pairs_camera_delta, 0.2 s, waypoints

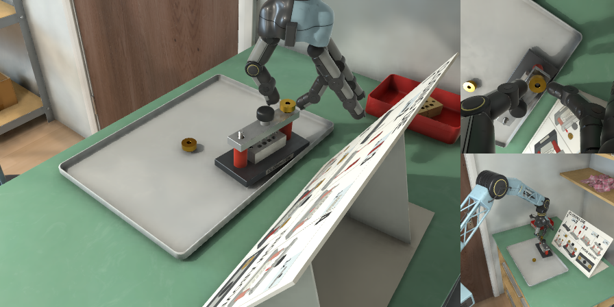R 99 -99 807, -1 78 62, 97 16 -18, 28, tips 0 -27 175, 30 115 165, 0 25 178, -30 117 164. Camera 538, 0 -78 -63

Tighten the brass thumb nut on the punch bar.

position x=+0 y=+3 z=+4 rotation rx=+0.3 ry=-22.3 rz=-18.0 grip=+2 thumb thumb_x=+0 thumb_y=-1 thumb_z=+0 index index_x=+0 index_y=+9 index_z=-8 middle middle_x=+0 middle_y=+1 middle_z=+1 ring ring_x=+0 ring_y=+7 ring_z=-7
